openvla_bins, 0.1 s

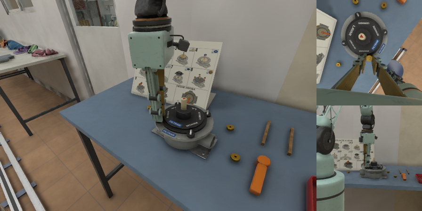R 1 21 493, 6 84 54, -27 54 -80, 22. Base. Camera 406, -6 -84 -54

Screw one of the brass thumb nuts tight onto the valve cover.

128 128 128 130 155 145 18 128 128 128
